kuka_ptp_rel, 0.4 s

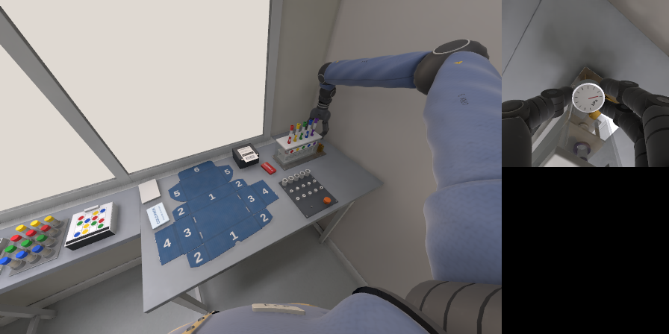R joints 105 38 -127 61 -70 23 -118, 948 -526 77, 1 0 -100, -62 -78 -1, 30, tips 0 -25 176, 15 27 178, -15 28 178. Torso joints 750. Base. Camera 139 -19 668, 70 -10 -71, -14 -99 0

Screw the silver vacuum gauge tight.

PTP_REL {A1 -1.62, A2 0.61, A3 3.85, A4 -1.11, A5 -2.43, A6 -2.12, A7 16.71}
GRIP(14.6)
SET_thumb({thumb_x 0.0, thumb_y 6.1, thumb_z -4.1})
SET_index({index_x 0.0, index_y -6.0, index_z -1.5})
SET_middle({middle_x 0.0, middle_y -5.0, middle_z -1.9})
